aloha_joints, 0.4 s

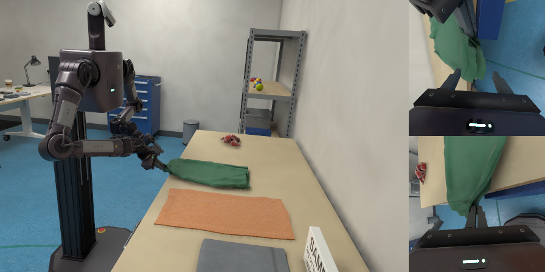R joints 1 39 -56 114 -10 -34 90, 356 22 830, 44 57 -69, -1 -77 -64, 3. L joints -1 41 -89 122 81 -41 -78, 300 117 848, 74 0 -67, -67 0 -74, 75. Torso joints 794. Base. Camera 711 -1271 1417, -11 95 -29, 99 13 6
[-0.016, 0.713, -1.546, 2.126, 1.407, -0.724, -1.356, 0.68, 0.015, 0.679, -0.976, 1.991, -0.172, -0.598, 1.575, 0.02, 0.794, 0.000, 0.000, 0.000]

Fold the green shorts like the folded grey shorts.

[-0.156, 0.647, -1.461, 1.919, 1.354, -0.380, -1.246, 0.75, 0.015, 0.679, -0.975, 1.989, -0.172, -0.595, 1.575, 0.00, 0.795, 0.000, 0.000, 0.000]
